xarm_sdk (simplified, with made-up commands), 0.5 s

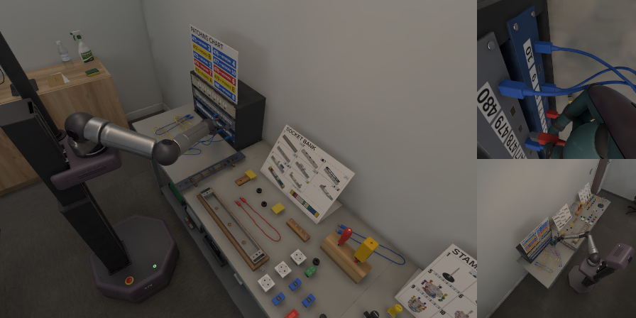R 699 85 938, 60 80 -1, -1 0 -100, 2, tips 14 33 124, 17 56 126, 6 45 64, -10 43 57, -22 41 51. Base. Camera 108 -998 1842, 41 58 -70, 83 -56 2
arm.set_servo_cartesian([699.2, 85.0, 938.0, -90.7, 0.5, -36.9])
arm.set_gripper_position(17)
arm.move_thumb(13.6, 33.3, 124.4)
arm.move_index(16.6, 55.6, 126.2)
arm.move_middle(6.5, 44.9, 63.6)
arm.move_ring(-9.9, 42.8, 56.8)
arm.move_little(-21.9, 41.3, 51.4)
base.move(0.0, 0.0, 0.0)

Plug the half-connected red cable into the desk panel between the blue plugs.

arm.set_servo_cartesian([706.4, 87.6, 934.3, -90.5, 0.5, -36.9])
arm.set_gripper_position(0)
arm.move_thumb(16.2, 41.3, 122.2)
arm.move_index(17.8, 46.7, 123.2)
arm.move_middle(6.3, 44.9, 63.9)
arm.move_ring(-9.9, 43.2, 56.7)
arm.move_little(-21.6, 41.1, 51.6)
base.move(0.1, 0.0, 0.0)
